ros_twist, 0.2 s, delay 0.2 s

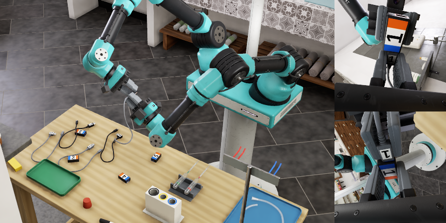R 581 -188 241, -33 71 -62, 46 -45 -77, 24. L 627 -156 245, 11 -82 56, 47 -45 -76, 15. Camera 1722 921 1362, -61 -50 -61, -63 77 0

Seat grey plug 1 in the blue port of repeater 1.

right_twist: {linear: {x: 0.000, y: 0.000, z: 0.000}, angular: {x: 0.00, y: 0.00, z: 0.00}}
right_gripper: {position: 0.000}
left_twist: {linear: {x: 0.022, y: 0.007, z: 0.008}, angular: {x: 0.00, y: 0.00, z: 0.00}}
left_gripper: {position: 0.000}
